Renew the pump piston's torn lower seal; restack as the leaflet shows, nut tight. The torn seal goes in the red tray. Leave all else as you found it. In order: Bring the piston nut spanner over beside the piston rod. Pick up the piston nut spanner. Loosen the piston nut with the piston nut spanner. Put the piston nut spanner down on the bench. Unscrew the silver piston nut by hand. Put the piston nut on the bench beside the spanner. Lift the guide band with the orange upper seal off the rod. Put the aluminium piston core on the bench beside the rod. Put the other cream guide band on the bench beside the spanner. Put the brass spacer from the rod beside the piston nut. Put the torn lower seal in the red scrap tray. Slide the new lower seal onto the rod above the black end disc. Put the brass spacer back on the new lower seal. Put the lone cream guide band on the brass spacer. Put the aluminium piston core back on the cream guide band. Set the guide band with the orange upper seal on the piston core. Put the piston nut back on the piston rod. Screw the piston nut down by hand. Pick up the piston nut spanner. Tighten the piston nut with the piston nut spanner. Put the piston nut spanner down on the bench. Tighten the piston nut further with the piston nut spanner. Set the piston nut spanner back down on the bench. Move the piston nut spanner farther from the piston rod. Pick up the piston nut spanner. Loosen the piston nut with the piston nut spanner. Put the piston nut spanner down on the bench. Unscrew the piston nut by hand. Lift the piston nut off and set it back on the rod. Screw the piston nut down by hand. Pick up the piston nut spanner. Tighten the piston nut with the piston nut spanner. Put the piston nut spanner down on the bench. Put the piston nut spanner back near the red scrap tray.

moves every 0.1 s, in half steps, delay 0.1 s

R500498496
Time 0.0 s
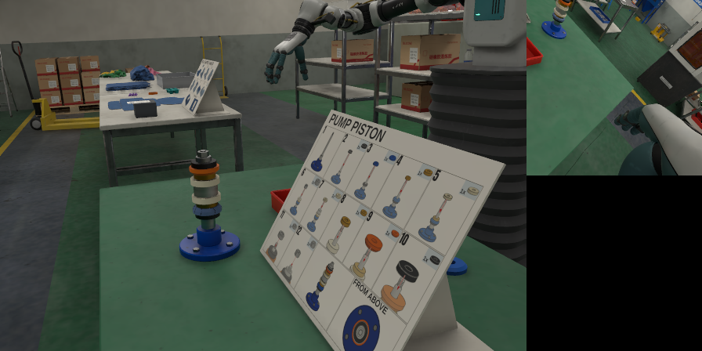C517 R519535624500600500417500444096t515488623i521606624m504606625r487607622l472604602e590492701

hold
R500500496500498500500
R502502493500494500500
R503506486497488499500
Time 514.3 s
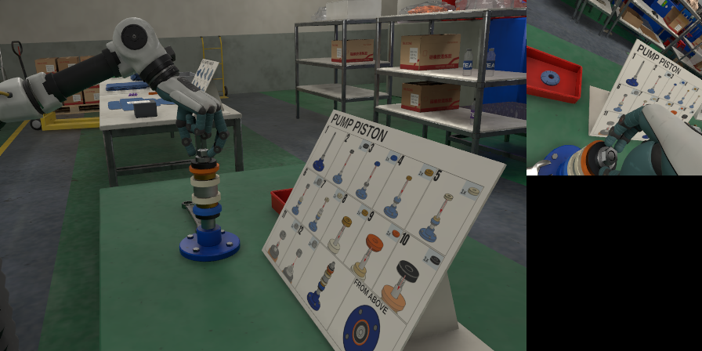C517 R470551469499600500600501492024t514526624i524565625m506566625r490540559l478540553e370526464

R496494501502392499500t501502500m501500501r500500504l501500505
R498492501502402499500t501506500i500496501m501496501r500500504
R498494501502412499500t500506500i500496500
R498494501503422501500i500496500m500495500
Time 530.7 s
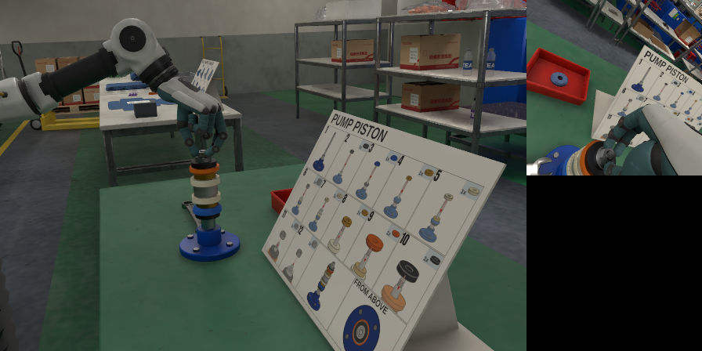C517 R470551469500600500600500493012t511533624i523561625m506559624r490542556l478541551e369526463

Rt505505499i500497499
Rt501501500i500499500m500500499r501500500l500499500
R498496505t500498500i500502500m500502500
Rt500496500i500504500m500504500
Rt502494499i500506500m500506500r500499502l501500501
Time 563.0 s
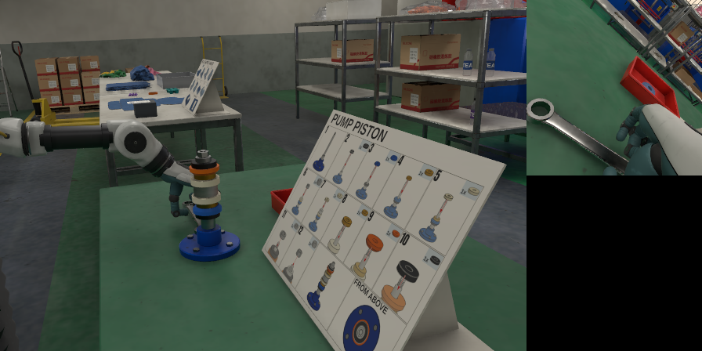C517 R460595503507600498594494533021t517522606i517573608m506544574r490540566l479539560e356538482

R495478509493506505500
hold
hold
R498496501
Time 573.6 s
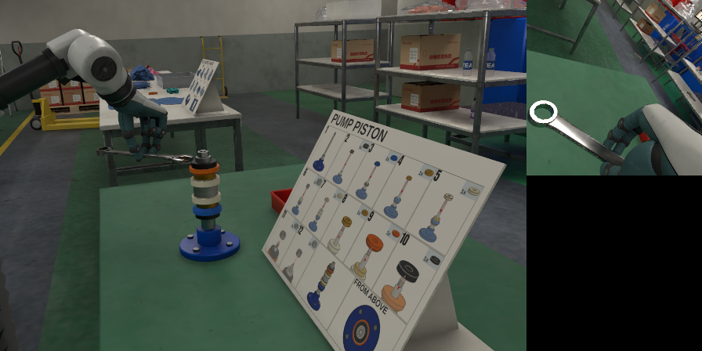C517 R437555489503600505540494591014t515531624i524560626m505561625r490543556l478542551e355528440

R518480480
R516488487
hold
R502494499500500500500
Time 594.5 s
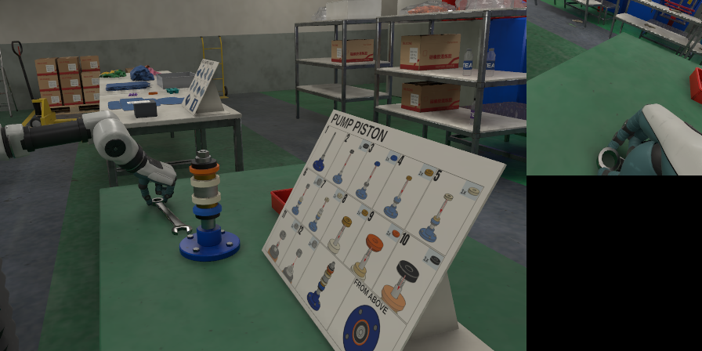C517 R431597535485594531590500543013t516525624i516562625m506544564r490541557l478540552e340545489

R497450503r499502499l500501500
R497444503503500501500t500510498i501491497
R495440504503500501500t501512498i502488497
R494438507t501513497i502487496
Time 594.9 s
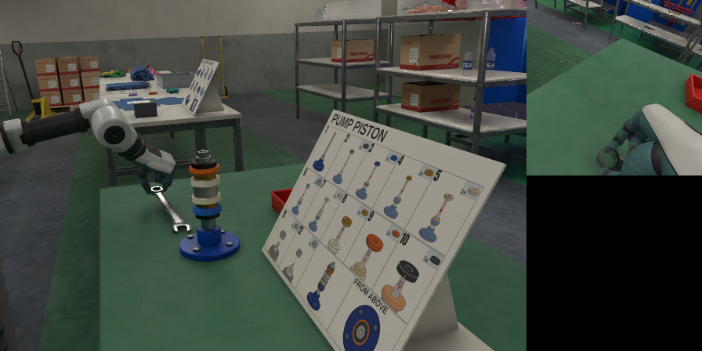C517 R431589536485593532590500543014t515525624i516562626m506545563r490543556l478541551e340545489

R494434507503500503500t501515496i502485495
R497434508t501517496i502483494
R496438506503500501500t502518495i503482493
R496450506503500501500
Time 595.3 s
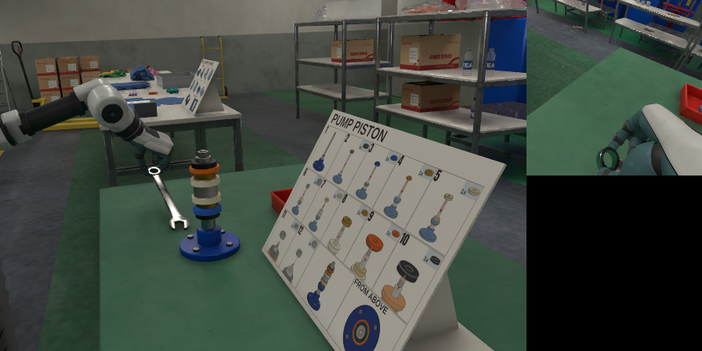C517 R431577537484593534590500543013t515525624i515562626m506545563r490543556l478542551e341544489

R495466504
R497482503
hold
R498496501
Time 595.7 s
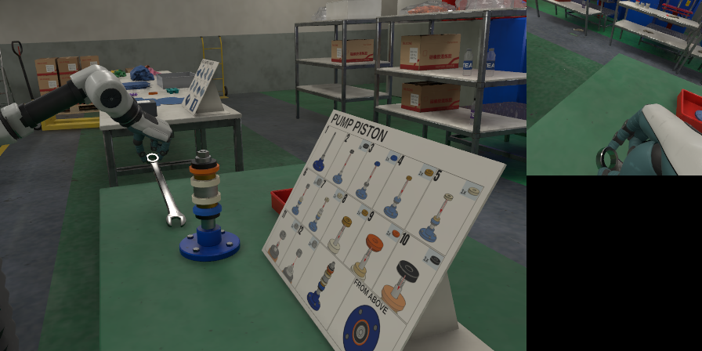C517 R430570538483592535590500543013t516525624i516562625m506545563r490543556l478542551e342544490

hold
hold
R497484503
R497470503502500499500
R496450506504500500500
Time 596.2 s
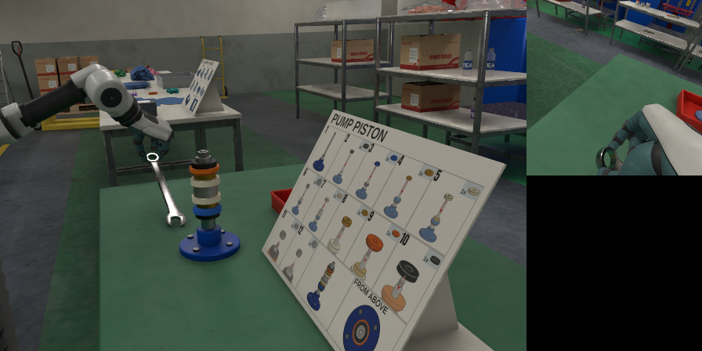C517 R430570538483592535590501543013t516525624i516562625m506545563r490543556l478542551e342544490

R494442507
R495434509503498501500
R495432509503498501500
R496436506503500503500
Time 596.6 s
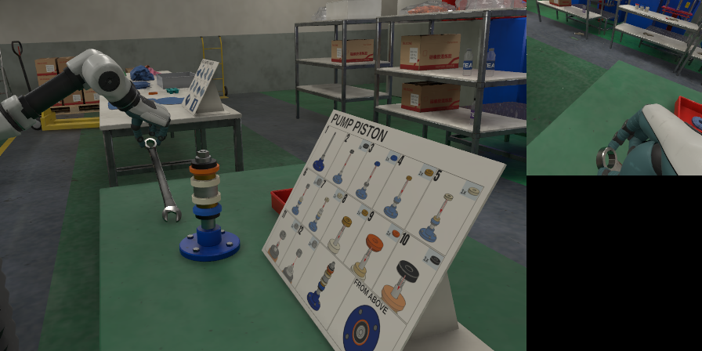C517 R430560539482591537590500543013t516525624i516562625m506545563r490543556l478542551e344543491

R497440503
R500450496503500501500
R503462486500500500500
R508474477497500499500
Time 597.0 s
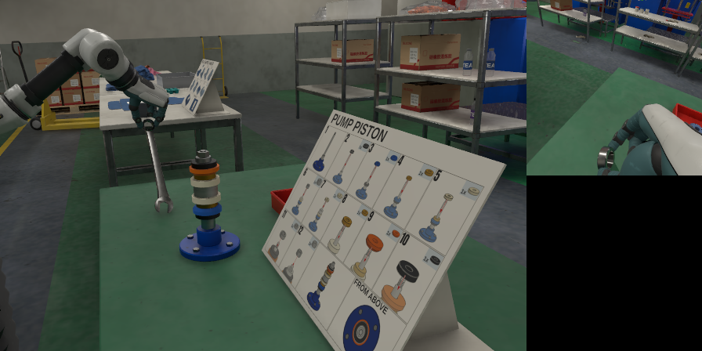C517 R430549539481590539590500543013t516525624i516562625m506545563r490543556l478542551e348541492

R511484472495500498500
R514492469492500497500
R513494467491500495500
R513496467491500495500
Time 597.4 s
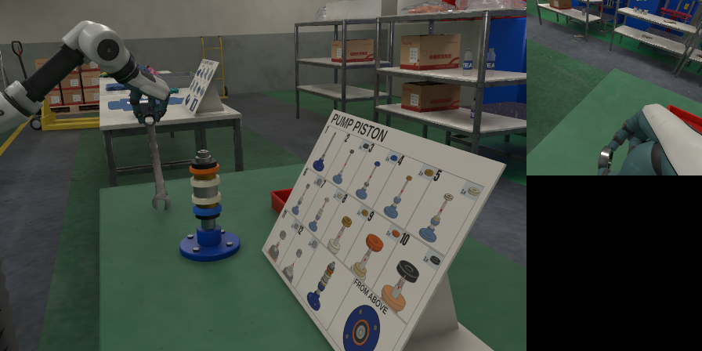C517 R432546534482591537590500543013t516525624i516562625m506545563r490543556l478542551e351540488

R513496467491500495500
R514496464490500495500
R517496461487500494500
R517498461487500494500
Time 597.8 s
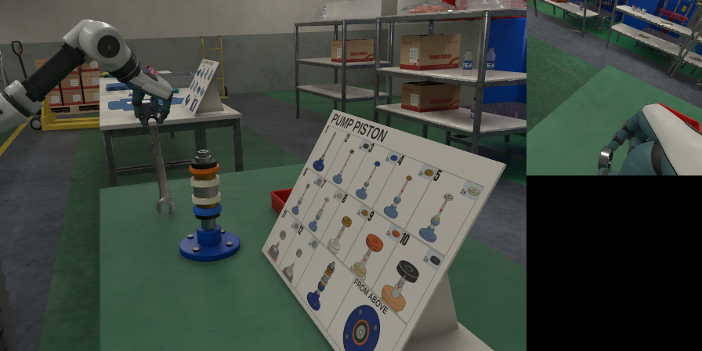C517 R436546527485594531590500543013t516525624i516562625m506545563r490543556l478542551e353539483

R516500459486500492500
R518502459486500492500
R519508454484500493500
R519512454485500495500
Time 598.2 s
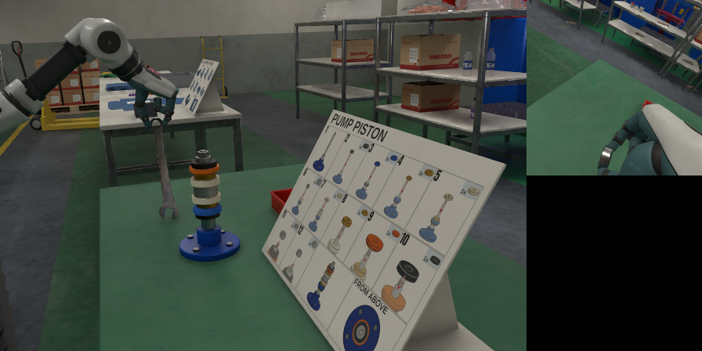C517 R440546519490597523590499543013t517525625i516561625m506545563r490543556l478542551e355538479

R520518452484500493500
R520528452485500495500t500519495i502484495
R522536451483500494500
R520542453483500496500
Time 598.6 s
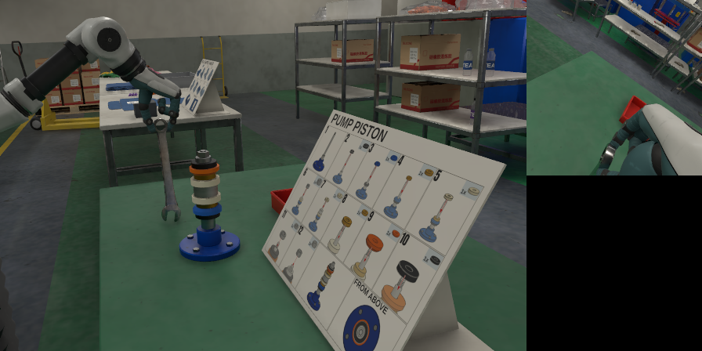C517 R444548509494599514590499543013t517524624i516561625m506545563r490543556l478542551e357537473

R520532458486500492500t500511497i502491497
R514536460486500492500i501494498
R512538465486500492500t498495503i498506504m500498511r500497510l501498508
R506526478490500495500t498497503i498505504
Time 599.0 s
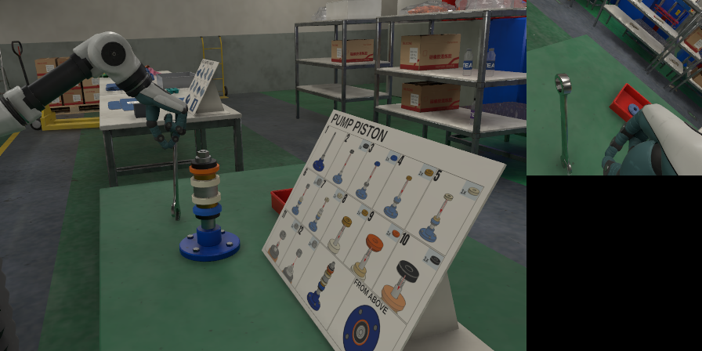C517 R449557499498600503590500543000t517538622i518550622m506545564r490543557l478541552e356538469

Rt498500502i499502502
Rt500504501i501496500
R497496503499500498500t500506500
Rt500506500i500498500
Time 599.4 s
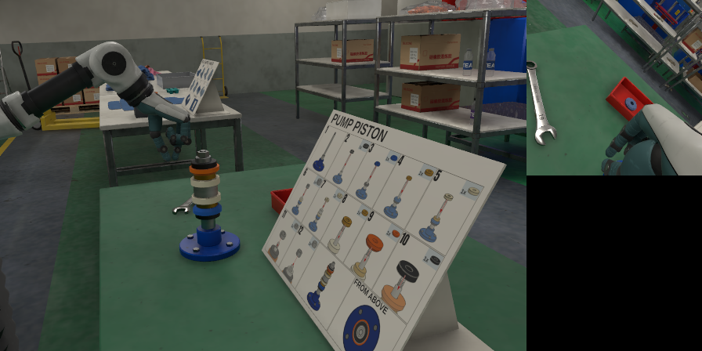C517 R450560497500600500590500543000t515537625i516553626m506543574r490540566l479539559e356538469

Rt501506498i501494498
Rt501507497i501492497m500500499r500501499
Rt500498500i499505501
Rt500481503i498527504
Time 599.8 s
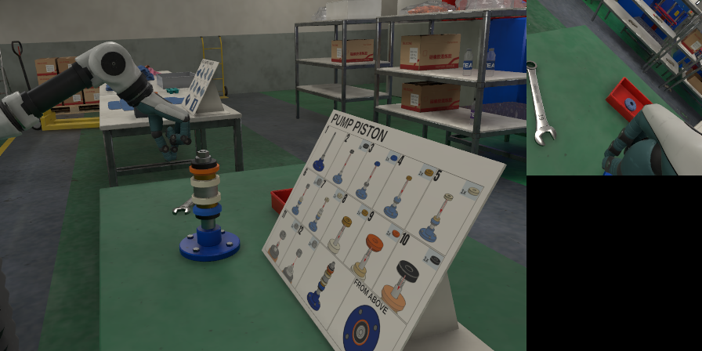C517 R450560497500600500590500543000t515538625i517549625m506543573r490540566l479539559e355538469

Rt499465501i496548501m500500501
Rt501463500i499547498r500500501
Rt501468496
Rt501481496i501515496
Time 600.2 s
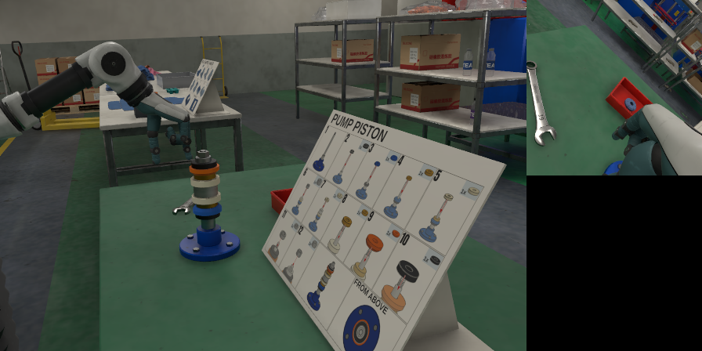C517 R450560497500600500590500543045t514507627i514590628m507543574r490541565l479539559e355538469

hold
hold
hold
R493486488500490500500t500513501i500490500
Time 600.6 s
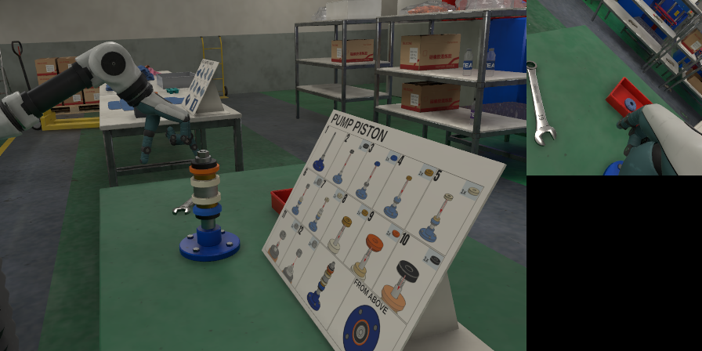C517 R450560497500600500590500543069t515488623i515602625m506543574r490541566l479540559e355538469

R489474472500478500500t500516500i500488501
R484454448500458500500t500514497i500489498
R478442433500444500500t500510492i500489488
R480444437500448500500t500512484i501488482
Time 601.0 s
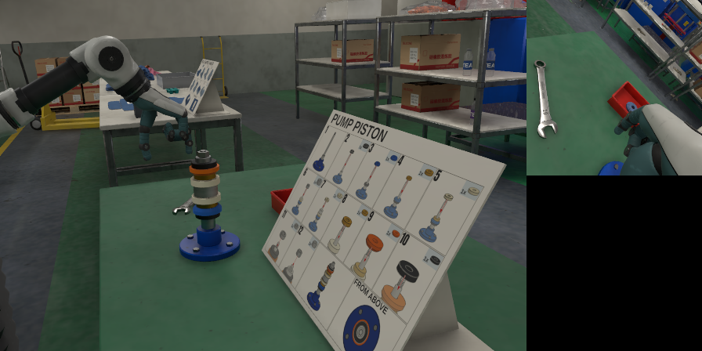C517 R449556492500600499583500555048t516504623i515590625m506543574r490541566l479540559e357536460

R483458455501462502500t500510486i501490486
R490476480501480502500t500511491i501491494
Rt499501499i499501500
Rt501505498i501496498m500500498r500500498l500500499
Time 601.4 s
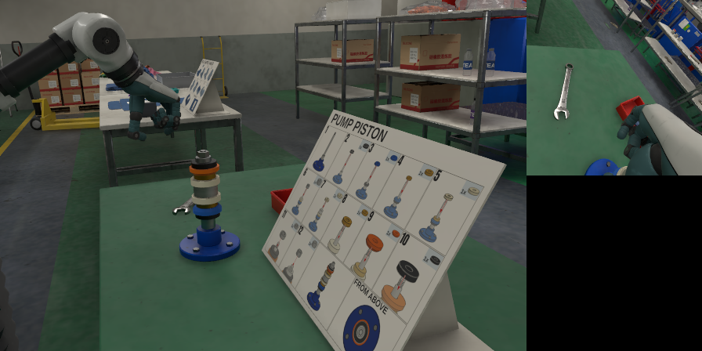C517 R446548482500600499565500576026t516518607i516575608m506543574r490541566l479540559e360527443

Rt501503499i501495499m500501500r500499500l500499500
Rt501504499i501495500
R497496499m500500501r500500501l500500501
hold
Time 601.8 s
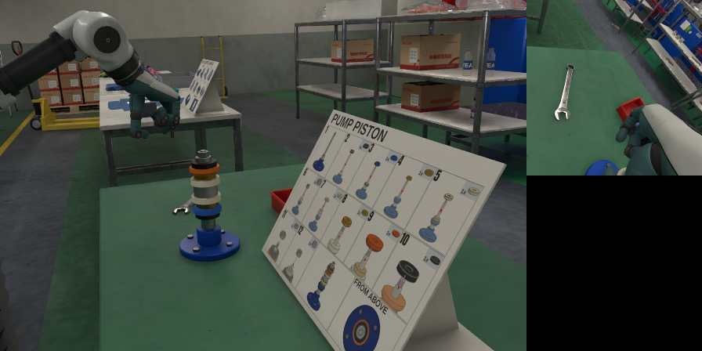C517 R446548483500600500565500576019t517522606i517570608m506544574r490540566l479539559e360527443

B500501499
Rt500502499i500496498m500500499r500500499l501500499 B502509494
Rt500499500i500499500m499500500r501500500l501500500 B505521485
Rt500500501i500501500r501500500 B508535475
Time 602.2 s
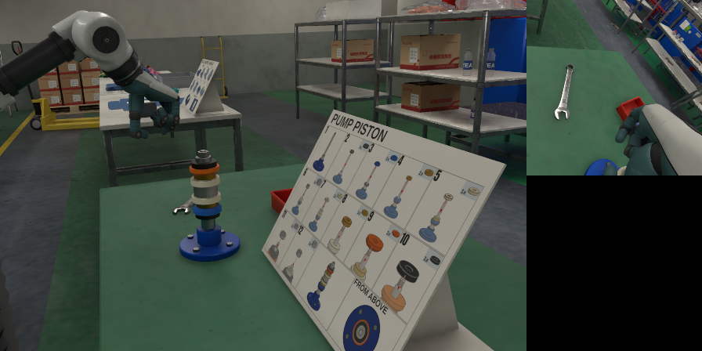C517 R446548482500600500566500576017t517524606i517569607m507543574r490540566l479539560e359527443

Rt500500501m500500501r500500501 B511546467
Rt500501500r499500500 B514556460
B516561455
B517565453
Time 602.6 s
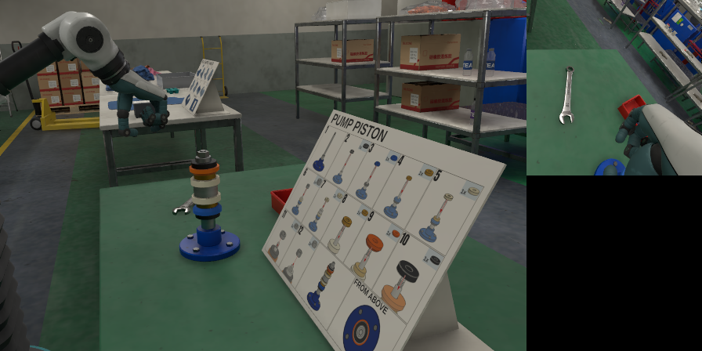C517 R437547488500600499573500568017t517524607i517570607m506543574r490540566l479539560e346527461

B517564453
B516561455
B514553461
B511544468
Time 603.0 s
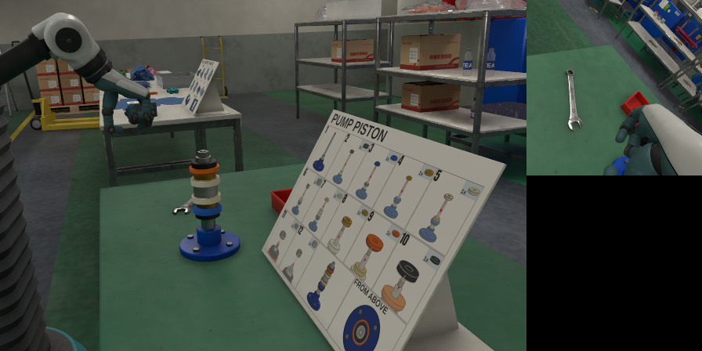C517 R430548495500600499580500559017t517524606i517570607m506543575r490540566l479539560e337527475

B508533476
B505520485
B502509493
B503507494
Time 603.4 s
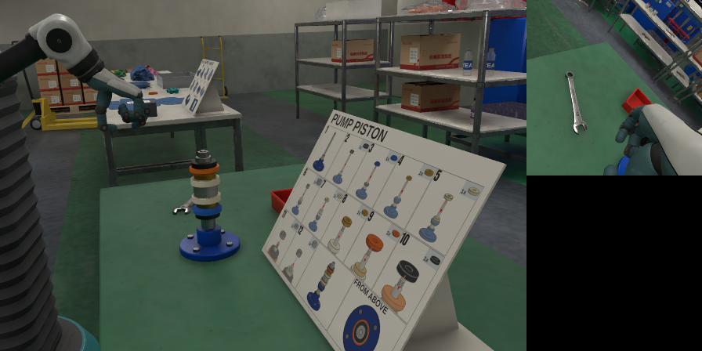C517 R426548499500600499585501553017t517524606i517570607m506543575r490540566l479539560e332526486

B507516488
B513529478
B519540470
B523549465
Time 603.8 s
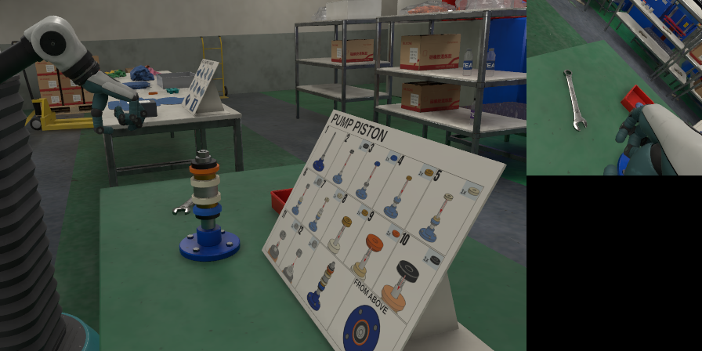C517 R424549498500600500586500550017t517524606i517570607m506543575r490540566l479539560e330527491

B526556459
B529561455
B531563452
B530563453
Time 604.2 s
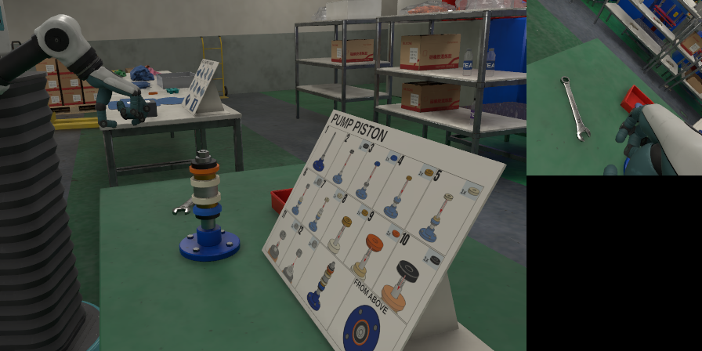C517 R423547510500600499592500539017t517524606i517570607m506543575r490540566l479539560e329527515

B529561454
B528558456
B526553459
B523548464
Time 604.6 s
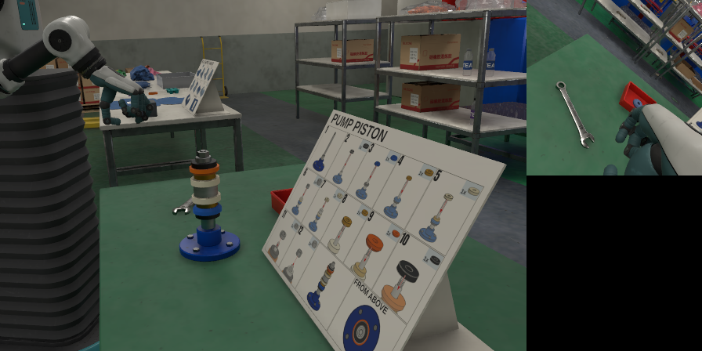C517 R423548518500600500596500527017t517524606i517570607m506543575r490540566l479539560e330527535

B518539471
B513529479
B508518486
B504508494
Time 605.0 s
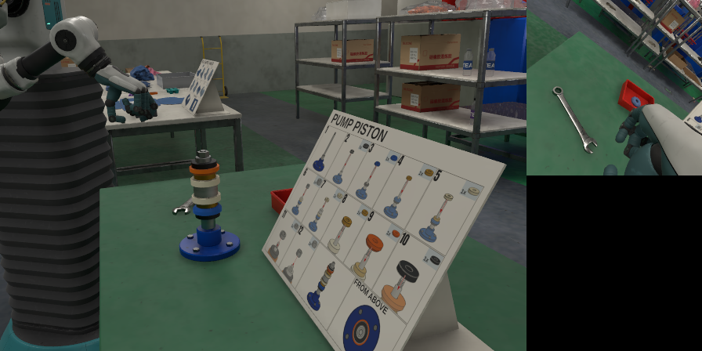C517 R424548524500600499598501519017t517524606i517570607m506543575r490540566l479539560e331526546

B502504497
B504506495
B508512490
B512518486
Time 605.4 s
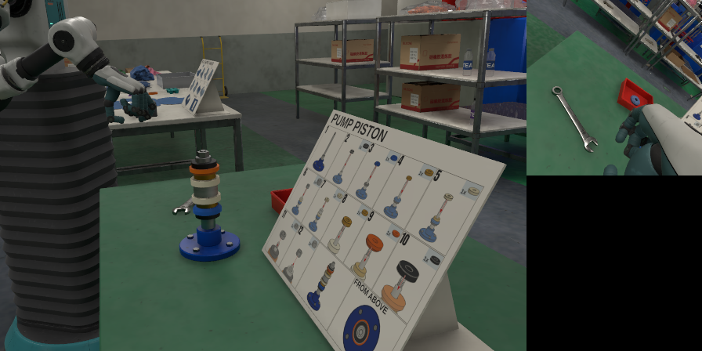C517 R423548523500600500598500518017t517524606i517570607m506543575r490540566l479539560e331526547

B516524482
B519528479
B522533475
B525537471
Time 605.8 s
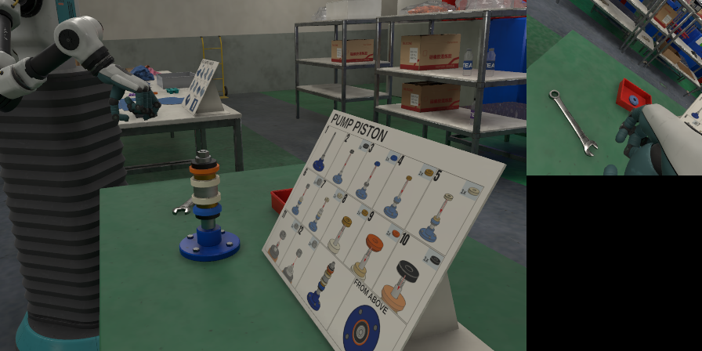C517 R426548527500600499599500513017t517524606i517570607m506543575r490540566l479539560e335527554

B529541467
B531544465
B534548462
B536551460
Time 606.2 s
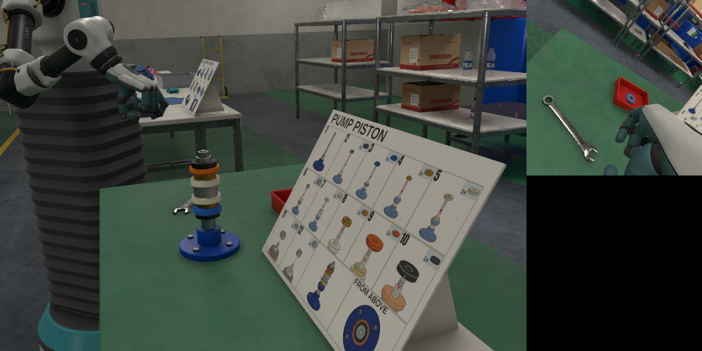C517 R430548531500600500600500503017t517524606i517570607m506543575r490540566l479539560e344527570

B539554457
B541557455
B543560453
B543560453
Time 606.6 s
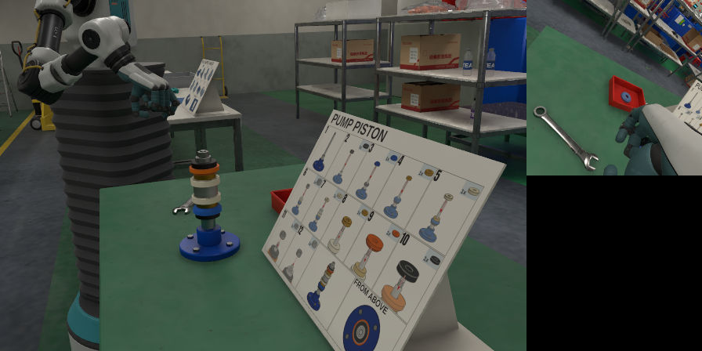C517 R435548535500600500600500492017t517524606i517570607m506543575r490540566l479539560e353527581

B545562450
B546563449
B545563450
B546564449
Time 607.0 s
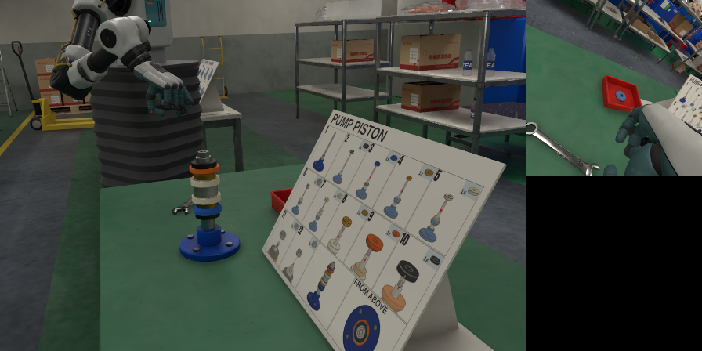C517 R443548540500600500598500478017t517524606i517570607m506543575r490540566l479539560e368527596

B546563449
B546564449
B545563450
B543561452
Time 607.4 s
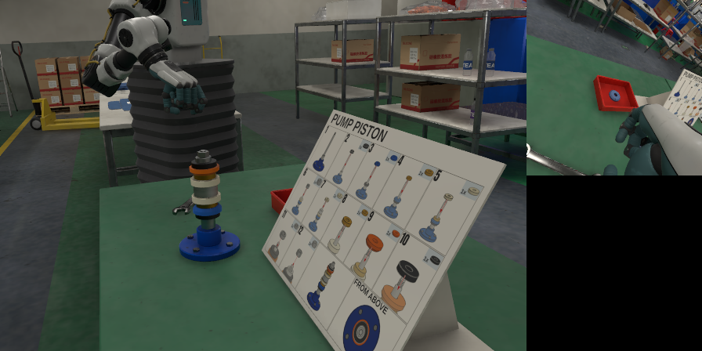C517 R452548543500600500593500464017t517524606i517570607m506543575r490540566l479539560e385527610

B542559453
B541556455
B539554457
B537552459
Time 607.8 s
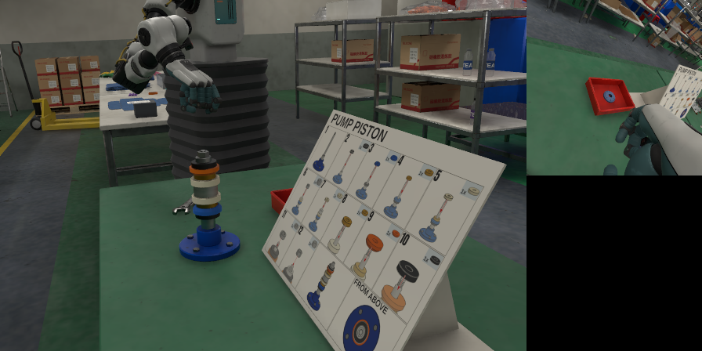C517 R461548545500600500587500451017t517524606i517570607m506543575r490540566l479539560e408526623

B534548462
B532545464
B528541468
B525537471
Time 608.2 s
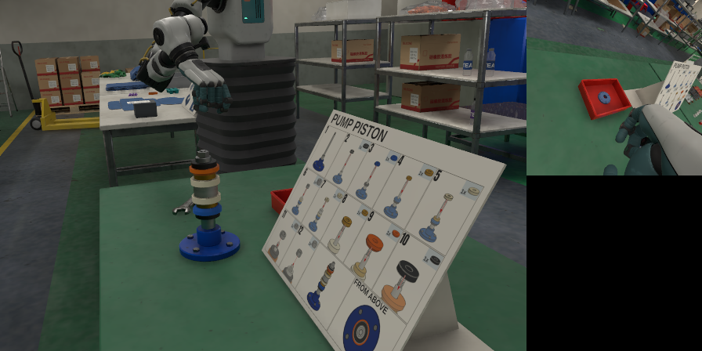C517 R468548546499600500582500443017t517524606i517570607m506543575r490540566l479539560e419527628

B522533475
B519528478
B516523482
B513518485
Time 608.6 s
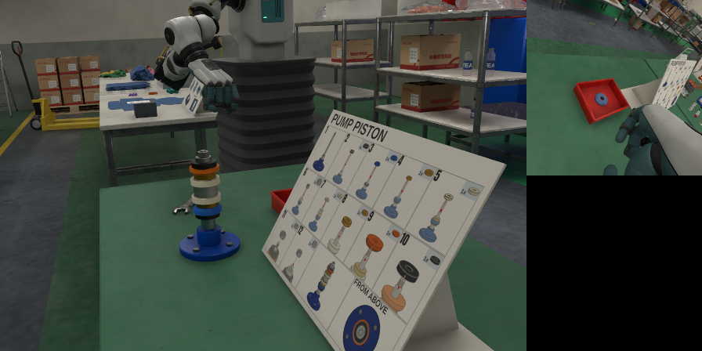C517 R473548546499600500578500437017t517524606i517570607m506543575r490540566l479539560e430526631

B509513489
B505508494
hold
hold
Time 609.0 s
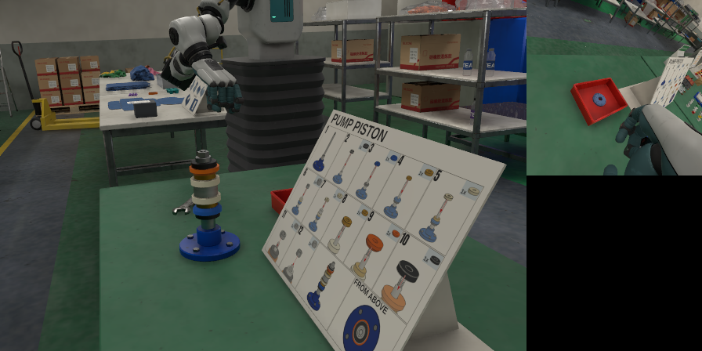C517 R475548546499600500575500434017t517524606i517570607m506543575r490540566l479539560e435526633

hold
hold
hold
hold
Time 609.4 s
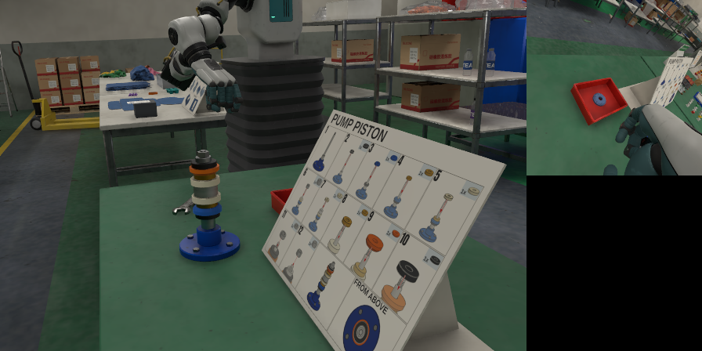C517 R474548546500600500575500434017t517524606i517570607m506543575r490540566l479539560e435527633

R503500501
R501512502e496512500
R499528503e494528500
R500544504e494544500
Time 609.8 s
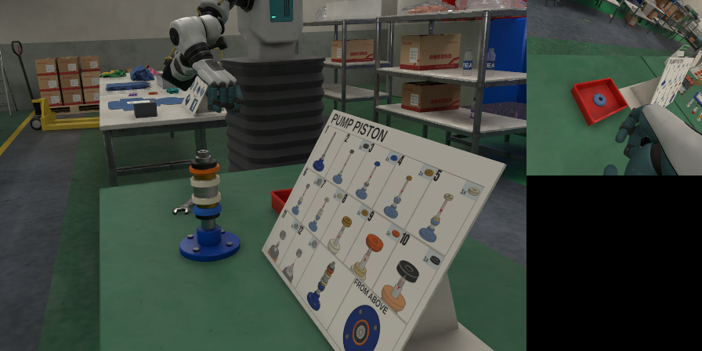C517 R475549546499600500575500434017t517524606i517570607m506543575r490540566l479539560e436527633

R501552502e496550500
R503552501e496550500
R503550501e496548500
R501542504e493544498
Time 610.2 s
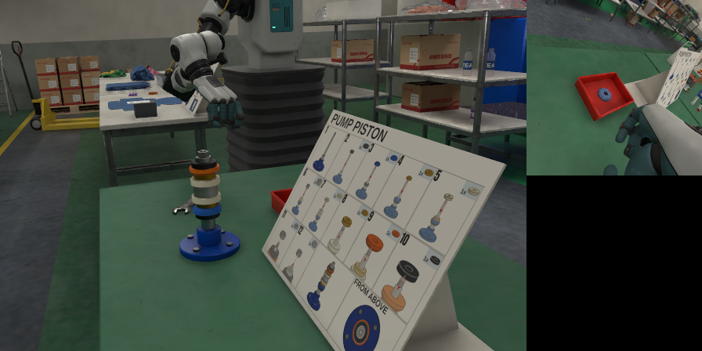C517 R474560546500600500575500434017t517524606i517570607m506543575r490540566l479539560e436537633

R501540504e491542499
R501540504e493542498
R501540502e492542497
R501540502e492542497
